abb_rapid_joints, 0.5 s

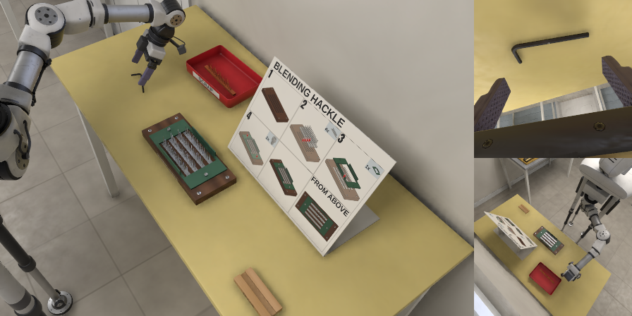R joints -53 107 116 68 70 108 11, 703 288 53, -54 17 -82, -30 -95 0, 106. Torso joints 557. Base. Camera 298 -818 1008, 37 51 -78, 81 -58 0
MoveAbsJ [-53.5,106.6,116.2,68.4,70.1,107.5,10.5], vmax, fine, tool0;
g_MoveTo 105.5;
Set_torso [556.9];
Set_base [0.0,0.0,0.0];

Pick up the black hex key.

MoveAbsJ [-53.6,104.4,117.4,69.6,71.9,104.8,9.8], vmax, fine, tool0;
